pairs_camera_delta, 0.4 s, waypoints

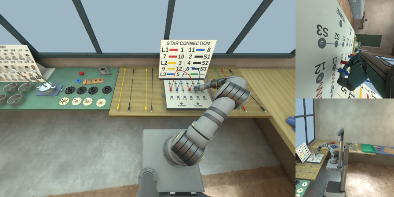R 374 -87 770, -26 -15 95, -92 32 -20, 2, tips 15 27 91, 15 46 92, 6 38 52. Base. Head 0 57. Camera 664, 0 -54 -84

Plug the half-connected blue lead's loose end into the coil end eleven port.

position x=+2 y=+7 z=+0 grip=-2 thumb thumb_x=+0 thumb_y=+7 thumb_z=-3 index index_x=+1 index_y=-7 index_z=-5 middle middle_x=+0 middle_y=+0 middle_z=+0 | base forward=+0 left=+0 turn_left=+0.0 | head pan=-0.1 tilt=+0.0
